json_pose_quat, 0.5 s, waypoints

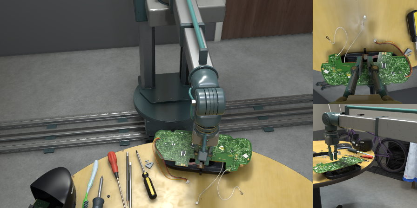R 949 -55 72, 0 0 -100, -26 -96 0, 13. Camera 1630 -270 937, -73 8 -68, 12 99 -1
{"arm": {"position": [0.949, -0.055, 0.072], "rotation": [0.001, 0.991, -0.133, -0.001], "gripper": 0.013}}

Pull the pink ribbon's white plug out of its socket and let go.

{"arm": {"position": [0.947, -0.055, 0.052], "rotation": [0.001, 0.990, -0.138, -0.001]}}
